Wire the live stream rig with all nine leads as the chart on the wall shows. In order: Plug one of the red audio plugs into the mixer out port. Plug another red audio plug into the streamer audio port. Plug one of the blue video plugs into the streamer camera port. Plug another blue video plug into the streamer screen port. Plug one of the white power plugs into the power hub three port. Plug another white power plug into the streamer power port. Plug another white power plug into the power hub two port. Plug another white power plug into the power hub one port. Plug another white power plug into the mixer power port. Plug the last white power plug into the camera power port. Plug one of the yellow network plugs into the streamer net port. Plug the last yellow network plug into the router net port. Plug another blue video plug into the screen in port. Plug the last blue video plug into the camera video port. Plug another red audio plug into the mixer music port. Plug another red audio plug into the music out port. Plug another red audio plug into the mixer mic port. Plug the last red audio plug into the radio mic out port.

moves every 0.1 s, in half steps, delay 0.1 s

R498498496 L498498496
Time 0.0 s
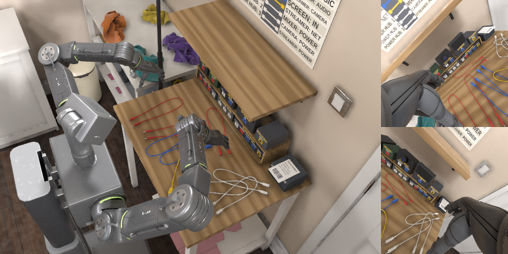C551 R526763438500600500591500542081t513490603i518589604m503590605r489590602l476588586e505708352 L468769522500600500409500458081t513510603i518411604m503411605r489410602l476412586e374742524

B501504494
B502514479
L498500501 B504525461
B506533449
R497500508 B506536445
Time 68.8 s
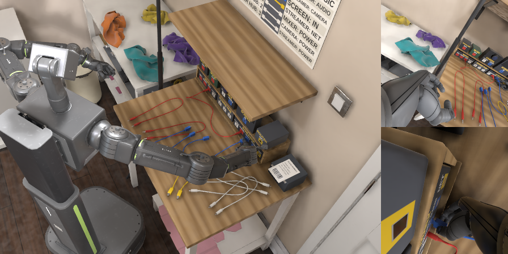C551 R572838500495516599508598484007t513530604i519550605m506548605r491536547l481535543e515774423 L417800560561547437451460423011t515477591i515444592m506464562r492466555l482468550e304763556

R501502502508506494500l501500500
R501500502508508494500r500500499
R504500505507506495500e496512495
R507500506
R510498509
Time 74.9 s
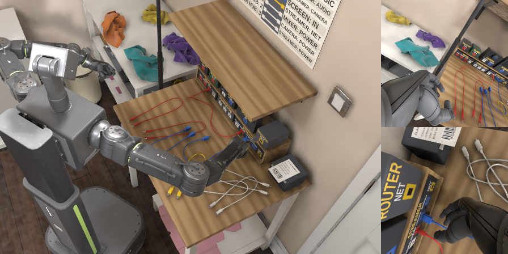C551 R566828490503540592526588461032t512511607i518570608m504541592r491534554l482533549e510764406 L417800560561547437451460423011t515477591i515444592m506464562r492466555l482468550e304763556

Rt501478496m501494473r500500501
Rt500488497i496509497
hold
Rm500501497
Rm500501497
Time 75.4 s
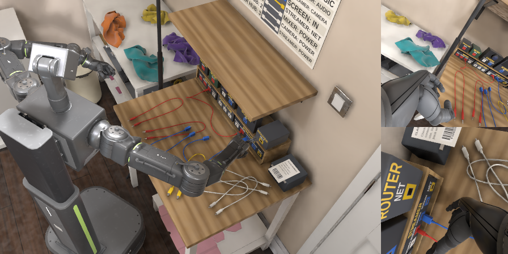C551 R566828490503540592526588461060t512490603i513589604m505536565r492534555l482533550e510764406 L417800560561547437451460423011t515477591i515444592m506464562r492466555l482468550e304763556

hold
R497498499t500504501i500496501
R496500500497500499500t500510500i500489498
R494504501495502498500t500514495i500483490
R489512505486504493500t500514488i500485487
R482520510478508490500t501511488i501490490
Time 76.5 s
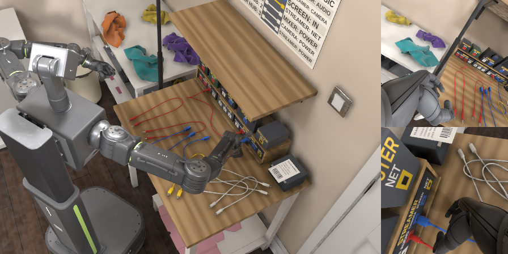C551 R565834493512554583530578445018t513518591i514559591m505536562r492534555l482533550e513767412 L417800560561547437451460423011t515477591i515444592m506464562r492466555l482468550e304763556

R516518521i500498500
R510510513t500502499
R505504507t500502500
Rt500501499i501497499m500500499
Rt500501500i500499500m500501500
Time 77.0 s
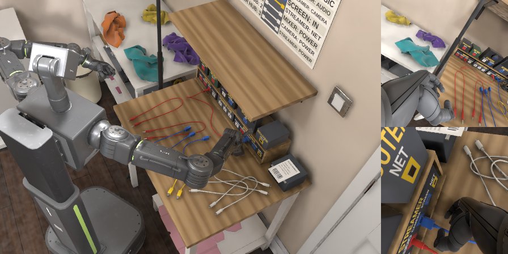C551 R567837497513556582530577444013t514521591i514557591m505536562r492534555l482533550e514769417 L417800560561547437451460423011t515477591i515444592m506464562r492466555l482468550e304763556

Rt500502499i500498499m500500499
Rt500501500i499501500m500500501
hold
Ri500501501
hold
R499500503
R501504508
R503508516
R505512522
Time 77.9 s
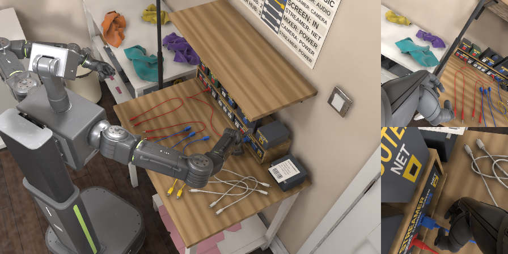C551 R568838498513555582530577443011t514523590i515556592m505536563r492534555l482533550e514770418 L417800560561547437451460423011t515477591i515444592m506464562r492466555l482468550e304763556

R506514524500502500500
R505512522
R503508516
hold
hold
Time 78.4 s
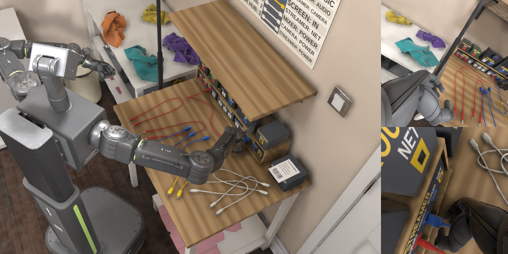C551 R569840502513556582530577443011t514523590i515556592m505536563r492534555l482533550e515771422 L417800560561547437451460423011t515477591i515444592m506464562r492466555l482468550e304763556

hold
hold
Rt500503500i500496500
Rt500505500i500495500
Ri500495500
Ri501495500
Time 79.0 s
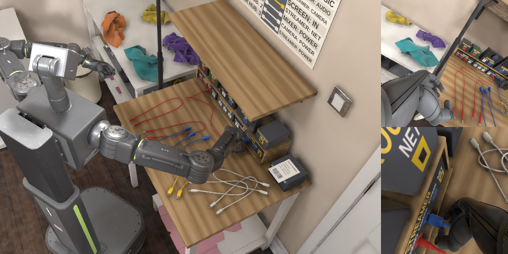C551 R569840502513556582530577443007t514526590i515553592m505536563r492534555l482533550e515772422 L417800560561547437451460423011t515477591i515444592m506464562r492466555l482468550e304763556

Ri501495500
Rt501500500i501495500
Rt500496500i500494499
Rt500501499i500497498m500500499
Rt500507497i501494496m500500498r500500498l501500499
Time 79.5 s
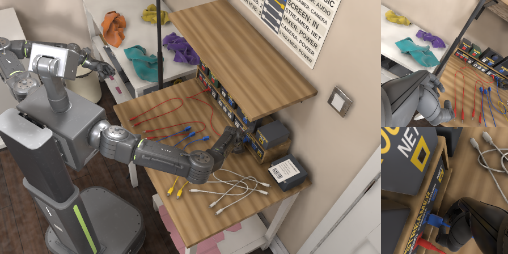C551 R569840502513556582530577443004t514525590i515547592m505536563r492534555l482533550e515771422 L417800560561547437451460423011t515477591i515444592m506464562r492466555l482468550e304763556

Rt501512495i502491493m500500497l501500498
Rt501509496r500500497
Rt502509496i503489492m500500497l501500498
Rt501510496i502489493m500500497r500500498l501500498
Ri502489494r500500498
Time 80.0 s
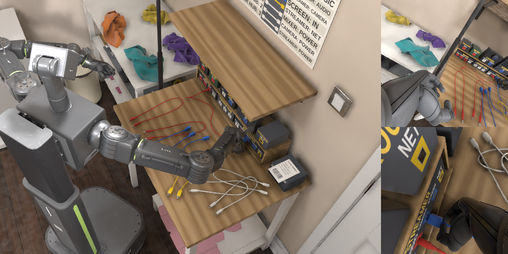C551 R569840502513556582530577443000t514530588i516546591m505537559r492534552l483533547e515771422 L417800560561547437451460423011t515477591i515444592m506464562r492466555l482468550e304763556

Rm500500497r500500498l500500498
Rt502509496i502488493r500500498l500500498
Rt502510496m500500498r500500498
Ri502487492m500500498r500501498l500501499
hold
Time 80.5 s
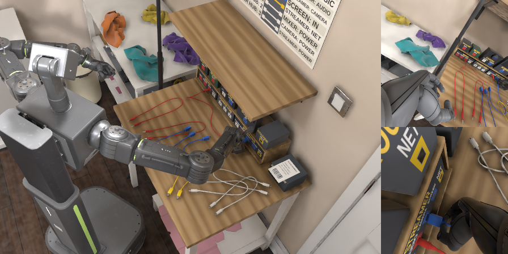C551 R569840502513556582530577443000t514531589i515546592m505537555r492533549l482533544e515771422 L417800560561547437451460423011t515477591i515444592m506464562r492466555l482468550e304763556

R503496501
Rm500501499r500501499l500501499
R503494503
R505494502
R506496504
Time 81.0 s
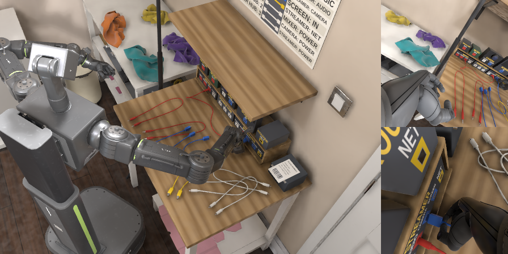C551 R569840502513556582530577443000t514531589i516546593m505538553r492535548l482535543e515771422 L417800560561547437451460423011t515477591i515444592m506464562r492466555l482468550e304763556

R507496506t502510495r500501499
R509496505
R509496507
R511496506
hold
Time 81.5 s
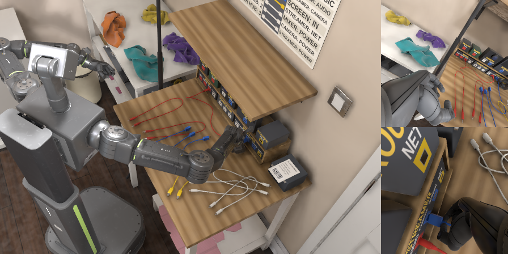C551 R569840502513556582529577443000t514531589i515546593m505538553r492536547l482535543e515772423 L417800560561547437451460423011t515477591i515444592m506464562r492466555l482468550e304763556

R512496508
R510496509
hold
R509494507
R512494508
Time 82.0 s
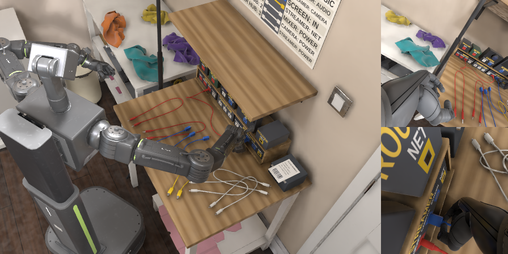C551 R570840503513556582529577443000t514532589i515546593m505538553r492536547l482535543e515772424 L416800560561547437451460423011t515477591i515444592m506464562r492466555l482468550e304763556

R500500500500500500500
R499498498
hold
hold
hold
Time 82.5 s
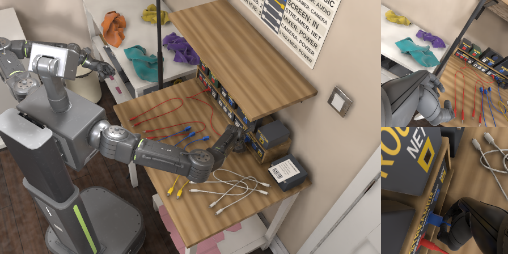C551 R570840503513556582529577443000t515531589i516546593m505538553r492536547l482535543e515772424 L417800560561547437451460423011t515477591i515444592m506464562r492466555l482468550e304763556

hold
R497496499501498497500
R497496497t501508497i502489493l500501500
Rt501506497i502490494
R497496497500500500500t501506498i502491495
R495496498t500505498
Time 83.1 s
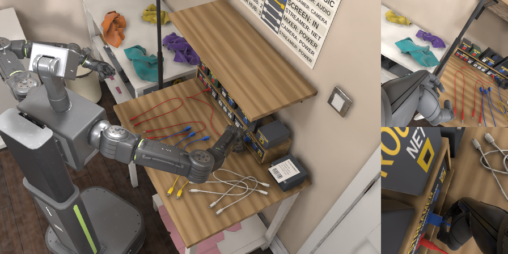C551 R570840503513556582530576443000t515531589i517546593m505538553r492536547l482535543e515772423 L417800560561547437451460423011t515477591i515444592m506464562r492466555l482468550e304763556

Rt500505498
Ri496492495
Ri495493495
R502494499t500505498
Ri501493496
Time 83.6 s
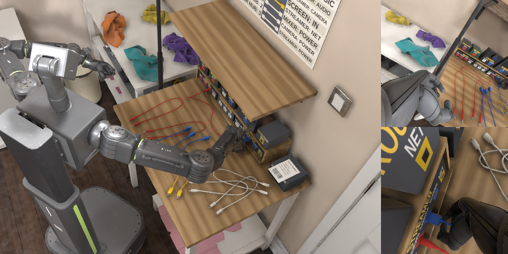C551 R570840503513556582530576443000t514531589i516544592m505538553r492536547l482535543e515772423 L417800560561547437451460423011t515477591i515444592m506464562r492466555l482468550e304763556

hold
hold
Ri501495496
Rt501500500i500500498m500499504r500499501l501498502
Rt501496501i499506499m500500505r500499505l501498505
Rt501495501i499507499m500498507r500498508l501498506
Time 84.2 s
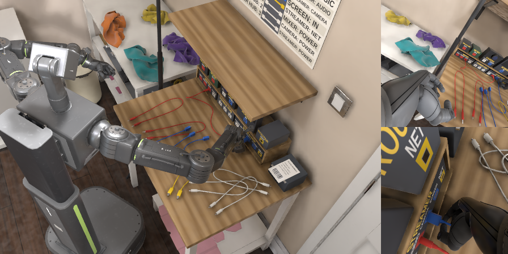C551 R570840503513556582530576443000t514530590i516547592m506537556r492535549l482534545e515772423 L417800560561547437451460423011t515477591i515444592m506464562r492466555l482468550e304763556

Rt501495501i499507500m500500503
Rt500498500i500504500m500500502l500500503
Ri500501500m500500502
Rm500500503
R498496496
R496492491
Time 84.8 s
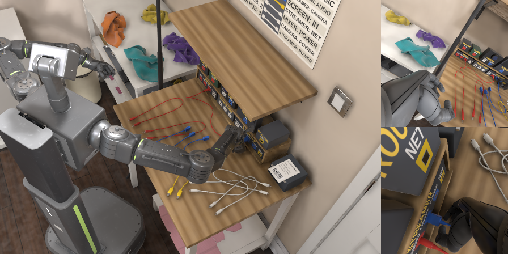C551 R570840503513556582530576443006t515526590i515553592m506536562r492534555l482533550e515772423 L417800560561547437451460423011t515477591i515444592m506464562r492466555l482468550e304763556

R490484478
R480472463
R463460451
R446448441
R432440438
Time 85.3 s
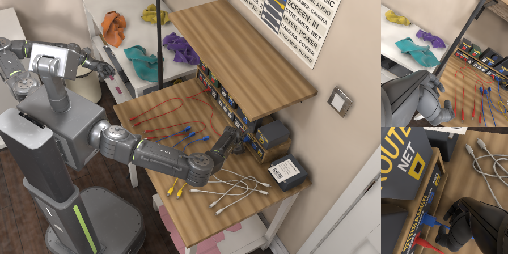C551 R567836497514556582530576443006t515526590i515553592m506536562r492534555l482533550e513768414 L417800560561547437451460423011t515477591i515444592m506464562r492466555l482468550e304763556

R420436441
R421442449
R433452461
R452468475
hold
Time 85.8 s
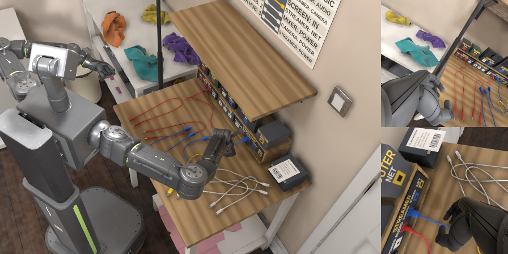C551 R553825487514556582530576443006t515526590i515553592m506536562r492534555l482533550e507761400 L417800560561547437451460423011t515477591i515444592m506464562r492466555l482468550e304763556

hold
hold
hold
hold
B500503499
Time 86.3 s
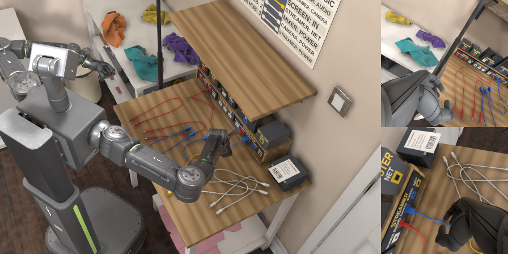C551 R551824486513556582530576443006t515526590i515553592m506536562r492534555l482533550e506760399 L417800560561547437451460423011t515477591i515444592m506464562r492466555l482468550e304763556

B499511494
B497523488
B496535481
B495546476
B495554472
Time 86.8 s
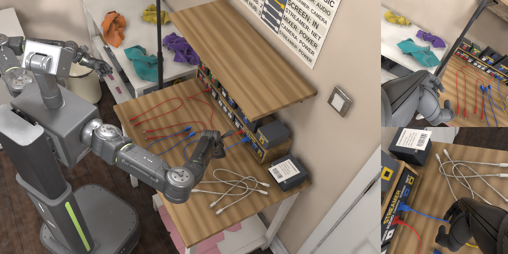C551 R540824483517556581527577441006t515526590i515553592m506536562r492534555l482533550e490760399 L410800564558547434447460425011t515477591i515444592m506464562r492466555l482468550e297763566

B495561469
B495564466
B494566465
B494564466
B494561468
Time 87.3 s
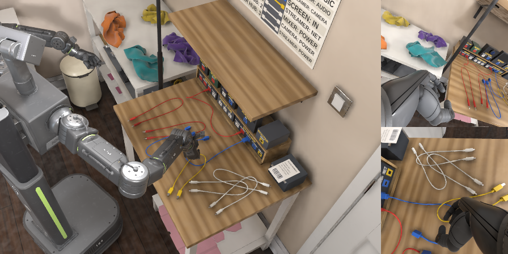C551 R513823481527556578519576439006t515526590i515553592m506536562r492534555l482533550e454760403 L393800577549547427438460432011t515477591i515444592m506464562r492466555l482468550e282763593

B495554471
B496546476
B497536481
B497525487
B499512494
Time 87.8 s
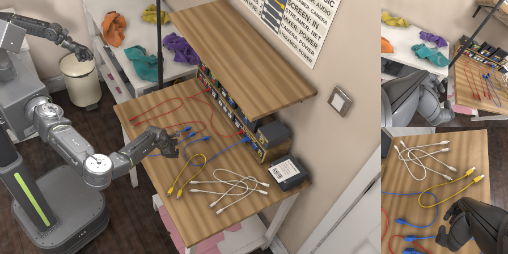C551 R494823481534556576514576437006t515526590i515553592m506536562r492534555l482533550e429761408 L383801587543547423433460438011t515477591i515444592m506464562r492466555l482468550e274763611

hold
R502502495
hold
hold
hold
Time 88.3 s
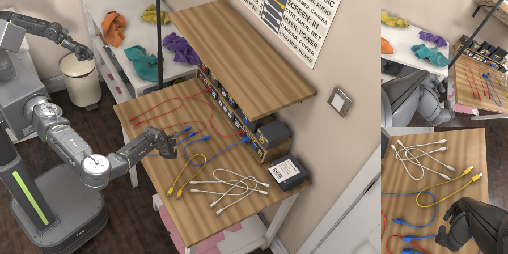C551 R494824480534556576514576437006t515526590i515553592m506536562r492534555l482533550e429760408 L384800587543547423433460438011t515477591i515444592m506464562r492466555l482468550e274763612

hold
hold
hold
hold
Rt500496505i499505507m499500506
Rt500485512i500518513m499504521
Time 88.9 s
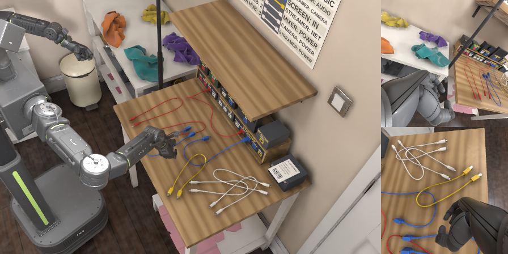C551 R494824481534556576514576437006t515526590i515553592m506536563r492534555l482533550e428760408 L384800587543547423433460438011t515477591i515444592m506464562r492466555l482468550e274763612

Rt500474514i502528513m498524538
Rt499470508i503527505m499544535
Rt498478501i505517499m500547520
Rt498488498i504508498m503530504
Rm502515500
